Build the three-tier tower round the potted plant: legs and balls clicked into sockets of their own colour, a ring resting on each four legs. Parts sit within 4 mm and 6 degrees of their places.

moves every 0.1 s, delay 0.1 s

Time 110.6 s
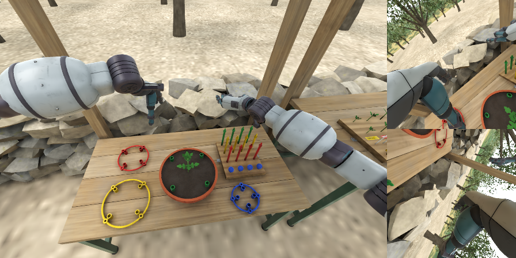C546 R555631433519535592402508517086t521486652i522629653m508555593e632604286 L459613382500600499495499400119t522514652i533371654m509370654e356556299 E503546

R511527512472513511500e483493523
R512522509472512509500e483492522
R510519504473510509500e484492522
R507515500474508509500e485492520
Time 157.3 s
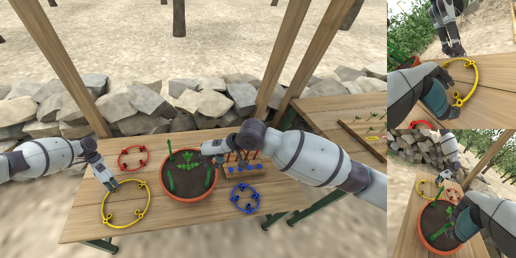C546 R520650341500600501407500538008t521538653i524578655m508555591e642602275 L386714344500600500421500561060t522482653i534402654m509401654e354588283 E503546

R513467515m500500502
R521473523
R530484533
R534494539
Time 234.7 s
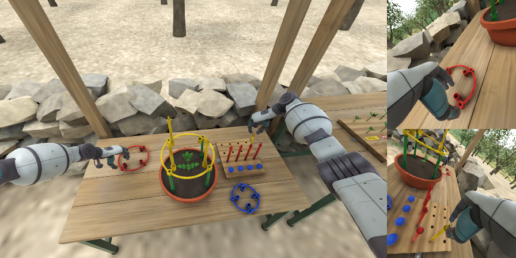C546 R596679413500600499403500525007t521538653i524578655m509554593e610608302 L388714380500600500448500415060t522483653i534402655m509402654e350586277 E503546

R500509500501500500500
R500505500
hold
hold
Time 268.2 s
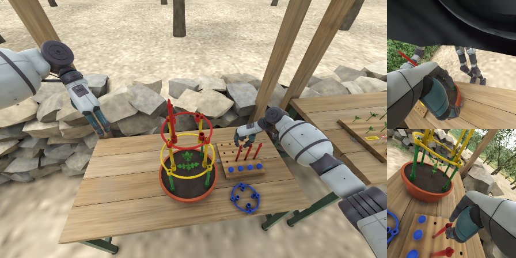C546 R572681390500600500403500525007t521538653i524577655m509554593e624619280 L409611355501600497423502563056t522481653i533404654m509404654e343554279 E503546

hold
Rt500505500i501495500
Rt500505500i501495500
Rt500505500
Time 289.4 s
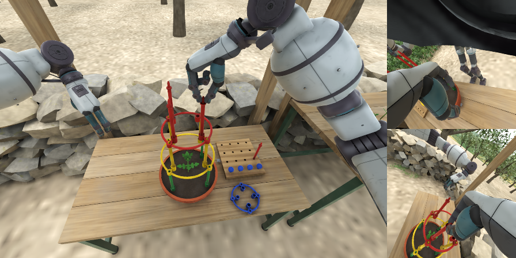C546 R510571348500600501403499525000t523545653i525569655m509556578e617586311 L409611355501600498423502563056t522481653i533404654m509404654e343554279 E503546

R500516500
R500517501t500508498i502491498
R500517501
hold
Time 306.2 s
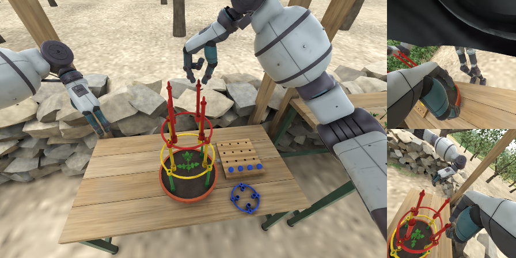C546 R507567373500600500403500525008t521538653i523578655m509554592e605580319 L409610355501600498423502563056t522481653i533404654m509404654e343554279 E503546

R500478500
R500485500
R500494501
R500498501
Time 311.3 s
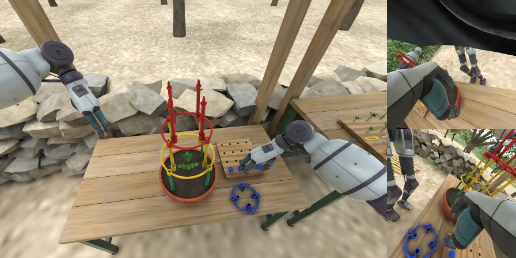C546 R575671340499600500400499493060t521517653i534598655m509598654e648614246 L409611355501600497423502563056t522481653i533404654m509404654e343554279 E503546

R517555493
R517555493501499500500
R518555493501498500500
R519553493e494510494
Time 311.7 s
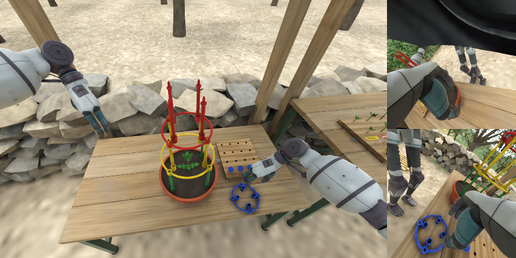C546 R582694338499600500400499490060t521517653i534598655m509598654e645619242 L409611355501600497423502563056t522481653i533404654m509404654e343554279 E503546

R519549493
R517543494
R512531496
R508519497
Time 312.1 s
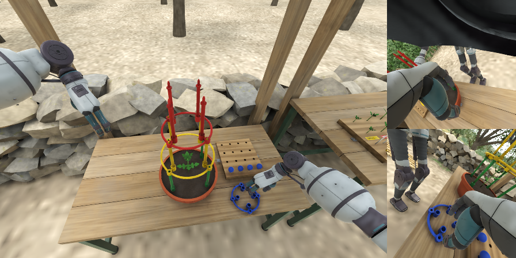C546 R589712335499600500401499490060t521517653i534598655m509598654e642623240 L409611355501600497423502563056t522481653i533404654m509404654e343554279 E503546

R504508499
hold
hold
hold
hold
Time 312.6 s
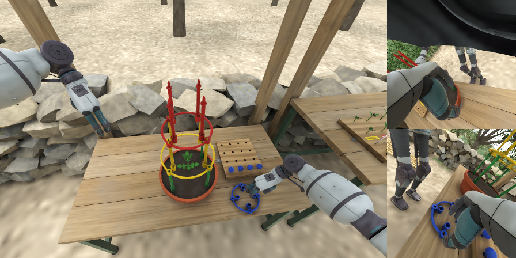C546 R590714335500600500401500490060t521517653i534598655m509598654e642624240 L409611355501600497423502563056t522481653i533404654m509404654e343554279 E503546

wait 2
R500506500
R500512500
R500519500
R500521501
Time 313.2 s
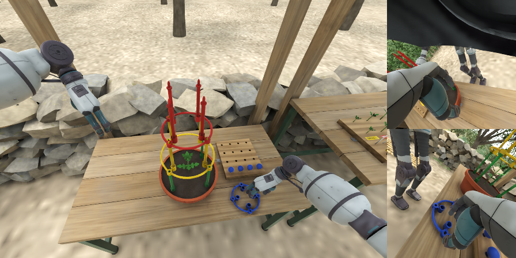C546 R590718335499600500401499490060t521517653i534598655m509598654e640625241 L409611355501600497423502563056t522481653i533404654m509404654e343554279 E503546

R501520501
R500516501
R500508500
hold
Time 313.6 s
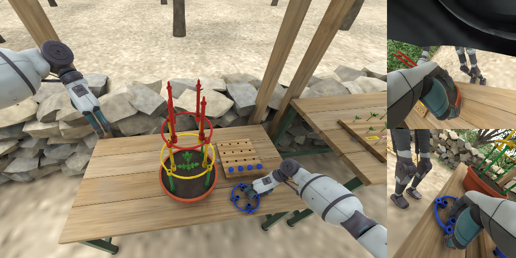C546 R590725335499600500401499490060t521517653i534598655m509598654e637628242 L409611355501600497423502563056t522481653i533404654m509404654e343554279 E503546

hold
R500500500
hold
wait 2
R500500500t500504500i500496500m500497500
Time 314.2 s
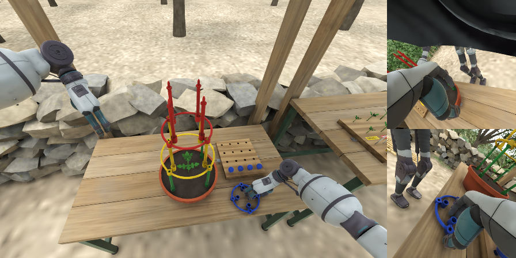C546 R590725335500600500401500490060t521517653i534598655m509598654e637628242 L409611355501600497423502563056t522481653i533404654m509404654e343554279 E503546

Rt500505500i500495500m500495500
Rt500505500i500495500
Rt500504500i500494500m500495500
Rt500504500i500494500m500495500
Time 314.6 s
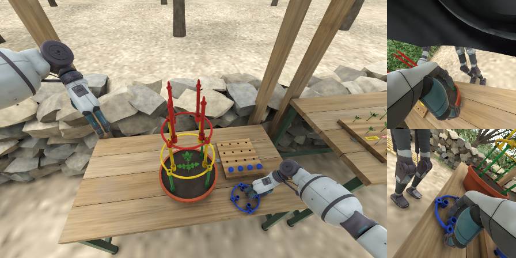C546 R590725335500600500401500490049t521523653i534592655m509592654e637628242 L409611355501600497423502563056t522481653i533404654m509404654e343554279 E503546

Rt500504500i500494500m500495500
Rt500504500i500494500m500495500
Rt500499500i500498500m500495500
Rm500495500
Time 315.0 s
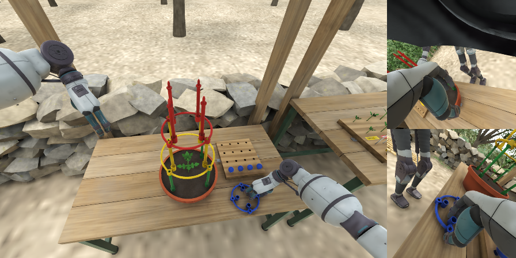C546 R590725335500600500401500490042t521524653i534586655m509587654e637628242 L409611355501600497423502563056t522481653i533404654m509404654e343554279 E503546

Rt501512498i499494499m500497499
Rt502525495i499488497m500493497
Rt502526495i499488497m500492497
R500497500t501521495i499489497
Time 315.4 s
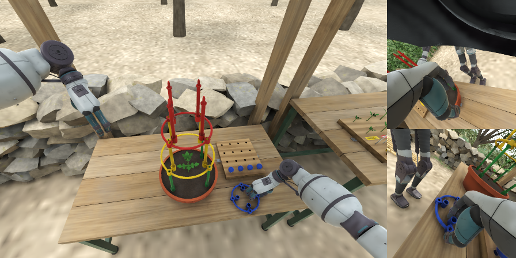C546 R590725335500600500401500490038t522527653i534585655m509586654e637628242 L409611355501600497423502563056t522481653i533404654m509404654e343554279 E503546

R500491500t501522495i498488497m500490497
R500480500
R500467500t502521495
R500455500t502523495i498487497
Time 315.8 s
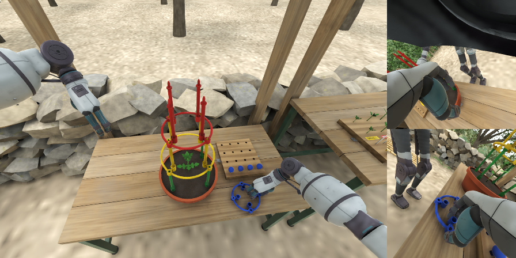C546 R590717335500600501401500490038t521527653i534585655m509586654e640625240 L409611355501600497423502563056t522481653i533404654m509404654e343554279 E503546

R499447500t503526493i498486496m499488495
R497443501499501500500t503529492i497484496m499486495e520476498
R493443503499504500500t503530492e519477498
R490444505499508501500e516479497
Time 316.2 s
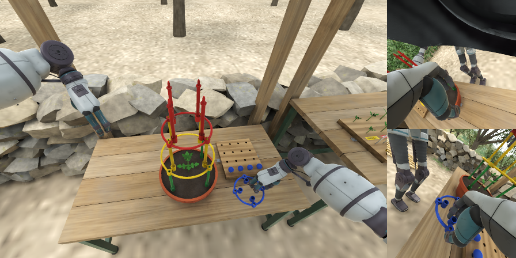C546 R589694336501600501400501492037t521528653i534584655m508586654e648616239 L409610355501600497423502563056t522481653i533404654m509404654e343554279 E503546

R488445505499511501500i498484495
R489443507500512501500
R489444507500511501500
R490445508500511501500
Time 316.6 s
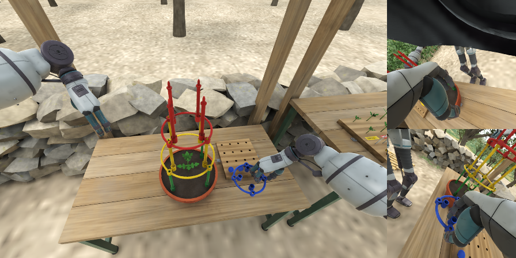C546 R584671338500600500400500508036t521528653i535583654m508586654e654608238 L409611355501600497423503563056t522481653i533404654m509404654e343554279 E503546

R491444509500510501500
R492444509500509501500
R491444508500509501500
R490444508500508501500
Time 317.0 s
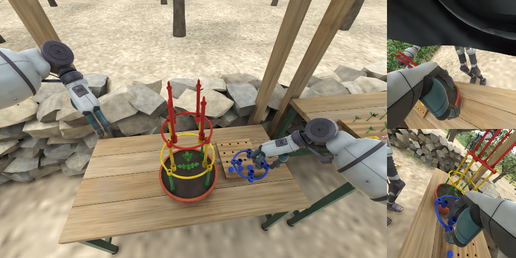C546 R580648342500600501402500522036t521528653i535583654m508586654e657602240 L409611355501600497423502563056t522481653i533404654m509404654e343554279 E503546

R490444508500508500500
R490444509500508500500
R489444508500507501500
R488444507500507501500
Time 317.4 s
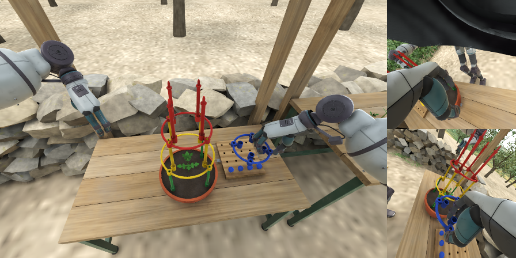C546 R576625345500600501405500532036t521528653i535583654m508586654e658597247 L409611355501600497423502563056t522481653i533404654m509404654e343554279 E503546

R487444507500507501500
R486444508500507500500
R484445507500506500500
R482446507500506500500
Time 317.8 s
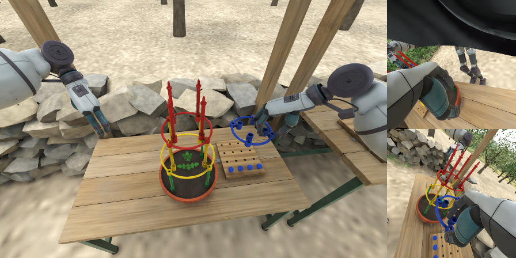C546 R570602348500600501409499542036t521528653i535583654m508586654e656592257 L409611355501600497423502563056t522481653i533404654m509404654e343554279 E503546

R480447507500506501500
R478448506500506501500
R475448505500506500500
R472450505500506500500
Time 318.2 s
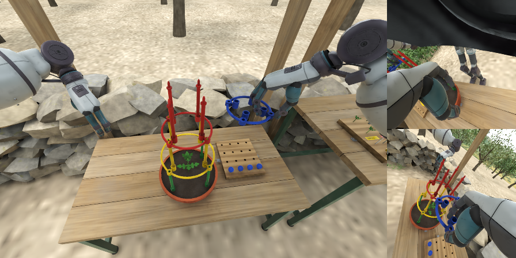C546 R561580350499600501413499550036t521528653i535583654m508586654e651587273 L409611355501600497423502563056t522481653i533404654m509404654e343554279 E503546

R468452504500506500500
R463457503500505500500t504530492i496485496m501485495
R458460502500505500500
R453467501500505501500
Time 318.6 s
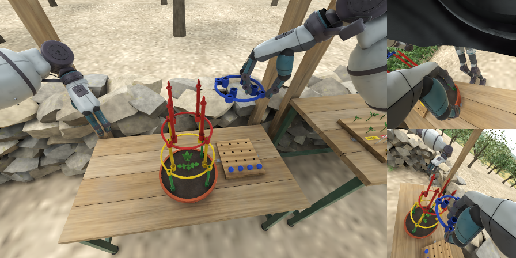C546 R546562351500600500417500556037t522528653i534583655m509586654e641580291 L409611355501600497423502563056t522481653i533404654m509404654e343554279 E503546

R449475500501504501500
R446485498501503501500
R444494496501503500500
R446502495
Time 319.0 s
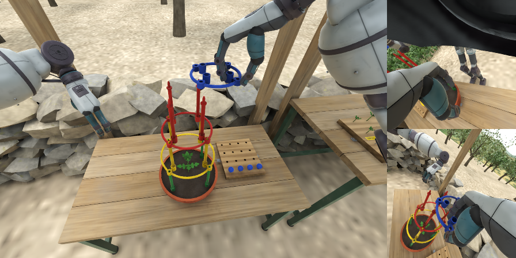C546 R525555351500600501421499561037t522528653i534583655m509586654e627575307 L409611355501600497423502563056t522481653i533404654m509404654e343554279 E503546

R451507495
R462509496500500501500
R475507497
R487503498
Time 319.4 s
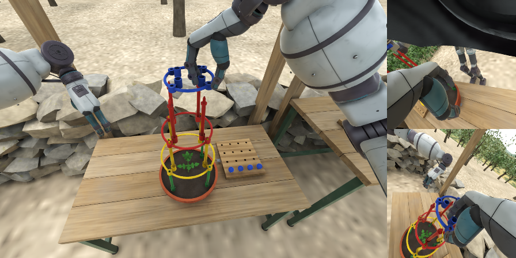C546 R508558349500600501421499561037t522528653i534583655m509586654e616575315 L409611355501600497423502563056t522481653i533404654m509404654e343554279 E503546

hold
hold
R501500500
hold
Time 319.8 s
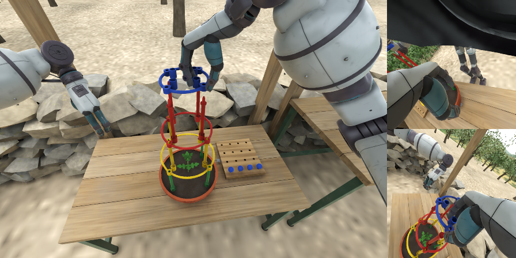C546 R507558349499600501421499561037t522528653i534583655m509586654e615575316 L409611355501600497423502563056t522481653i533404654m509404654e343554279 E503546

hold
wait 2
R500504499
R501509499500499501500
R501512499
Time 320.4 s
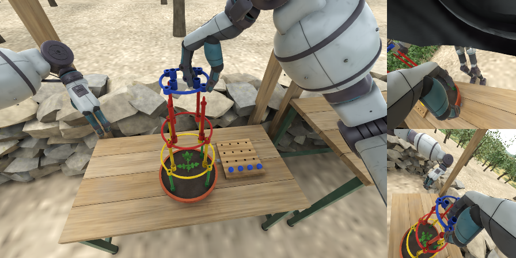C546 R507560349499600501421499561037t522528653i534583655m509586654e616577315 L409611355501600497423502563056t522481653i533404654m509404654e343554279 E503546

R501512500501499501500
R501511500501499501500
R501511500
R500510500
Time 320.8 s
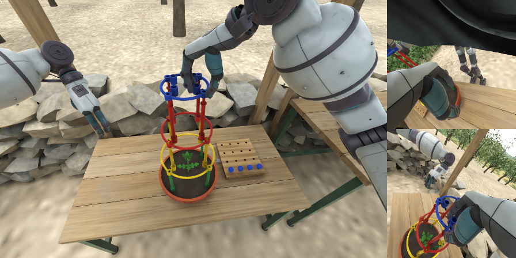C546 R507565349498600501420497560037t522528653i534583655m509586654e617581312 L409611355501600497423502563056t522481653i533404654m509404654e343554279 E503546

R499510500
R500510500
R500509500
R500505500
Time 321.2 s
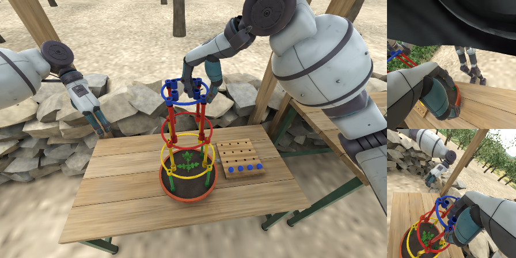C546 R507569349498600501420497560037t522528653i534583655m509586654e618583311 L409611355501600497423502563056t522481653i533404654m509404654e343554279 E503546

hold
R500500499
Rt502530492
R500500500
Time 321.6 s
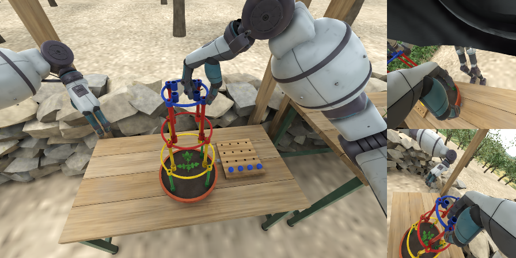C546 R507569349498600501420497560037t522528653i534583655m509586654e618583311 L409611355501600497423502563056t522481653i533404654m509404654e343554279 E503546

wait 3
Rt501516497i499492498m500492498
Rt501500500i500499500m500499500
Rt500499500i500501500m500501500
hold
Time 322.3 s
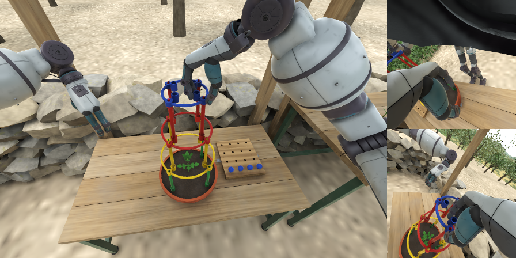C546 R507569349498600501420497560041t522525653i535585655m508587655e618583311 L409611355501600497423502563056t522481653i533404654m509404654e343554279 E503546

Rt499500500i499501500m500501500
Ri499501500m500501500
Rt500496500i499505500m500505500
Rt500493499i500512499m501509499
Rt500492499i500512499m501509499
Rt500497500i500506500m500504500
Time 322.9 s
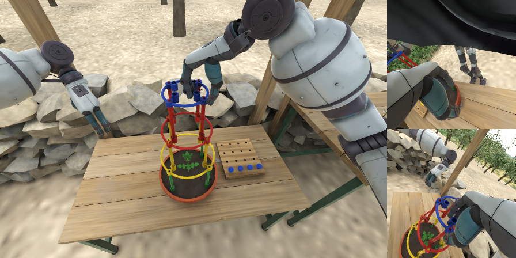C546 R507569349498600502420497560054t521520653i534593654m509595654e618583311 L409611355501600497423502563056t522481653i533404654m509404654e343554279 E503546

Rt500501500
hold
Ri500499500m500499500
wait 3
R500497500t500503501i500497500m500497500
R500491500t500507501i500493500m500493500
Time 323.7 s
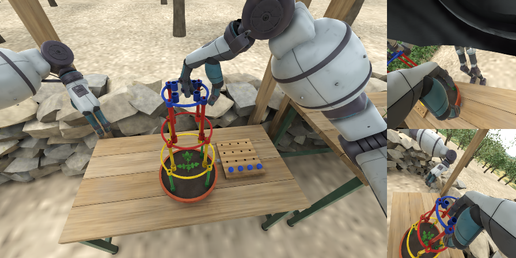C546 R507569349498600502420497560055t521520653i534596655m509596654e618583311 L409611355501600497423502563056t522481653i533404654m509404654e343554279 E503546

R502480500t500510500i500490500m500490500
R505467501t500503500i500498500m500499500
R514463504500499500500t501512498i499494499m500495499
R525469506500498500500t500501500i500498500m500498500
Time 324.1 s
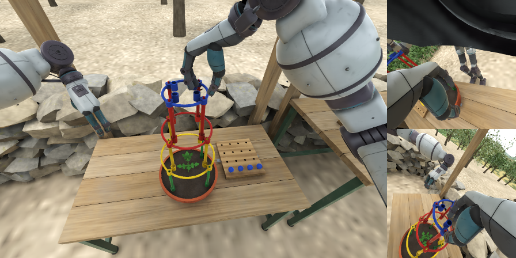C546 R510558349498600502420497559040t522529653i533589654m509589654e618576314 L409611355501600497423502563056t522481653i533404654m509404654e343554279 E503546

R538484509499497500500i500499500m500499500
R548500511499495500500t500508498i500495499m500495499
R552515512500494499500t499500500i500499500m500499500
R550527512500494499500t500504500i500498500m500498500
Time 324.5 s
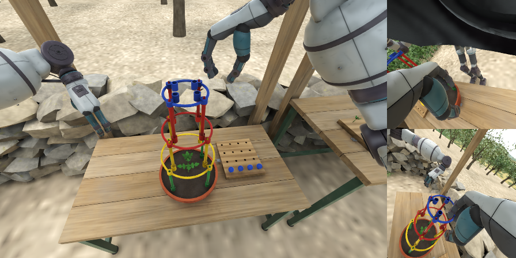C546 R527556353498600501416497554029t522535652i533584654m509584654e628577305 L409611355501600497423502563056t522481653i533404654m509404654e343554279 E503546

R545535511500494499500t501511498i500495499m500495499
R541540510500495500500t500501500i500500501m500499500
R537544509499495500500t500495501i500502501m500501501
R534547508499495499500t499491502
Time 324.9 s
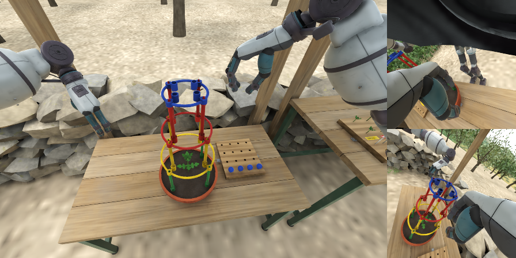C546 R545572358498600501412498547027t522537652i533583655m509583654e640585291 L409611355501600497423502563056t522481653i533404654m509404654e343554279 E503546

R531550508500495499500
R528551507500496499500
R526552507500496500500
R524553507500496500500
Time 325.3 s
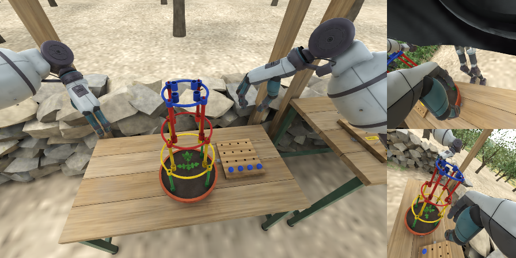C546 R557593361498600500409498541033t521532653i533585655m509584655e645593278 L409611355501600497423502563056t522481653i533404654m509404654e343554279 E503546

R523554507500496499500
R521554506500496499500
R521554506500497499500
R521555506500497500500
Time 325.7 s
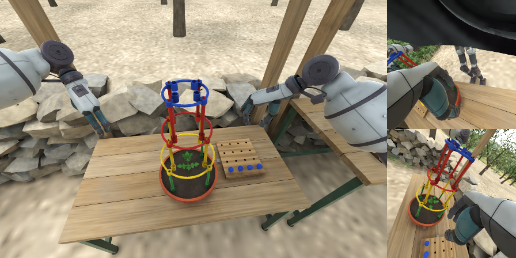C546 R566615363499600500407499536033t521532653i533585655m509584655e648599268 L409611355501600497423502563056t522481653i533404654m509404654e343554279 E503546

R519555506501497500500
R519556506501497500500
R519555506500497499500
R519555506500497499500
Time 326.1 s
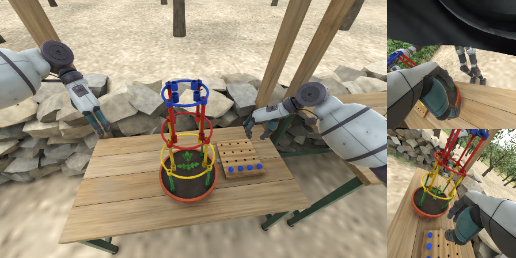C546 R574638366499600500405499532033t521532653i533585655m509584655e647605262 L409611355501600498423502563056t522481653i533404654m509404654e343554279 E503546

R518555506501497499500
R519556506
R520555507500498500500
R521554507500498500500
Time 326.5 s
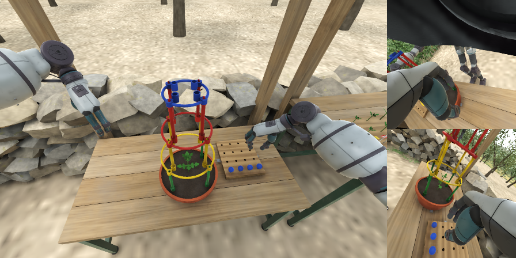C546 R583661368499600500404499529033t521532653i533585655m509584655e644612260 L409611355501600498423502563056t522481653i533404654m509404654e343554279 E503546

R522554508500498499500
R523554508501498499500
R523552509
R526552509501499499500
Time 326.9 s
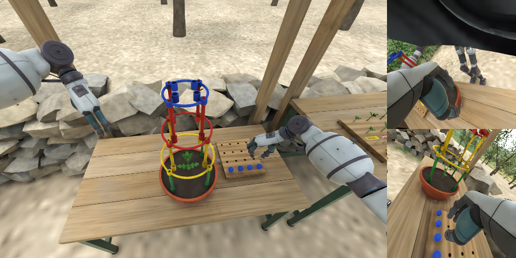C546 R592683372499600500403499526033t521532653i533585655m509584655e639618260 L409611355501600497423502563056t522481653i533404654m509404654e343554279 E503546

R526548509
R525544509
R520534508e490504512
R514522506
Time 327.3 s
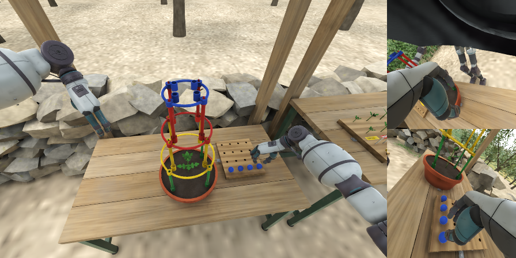C546 R602701375499600500403499525033t521532653i533585655m509584655e633622265 L409611355501600497423502563056t522481653i533404654m509404654e343554279 E503546

R509511503
hold
hold
hold
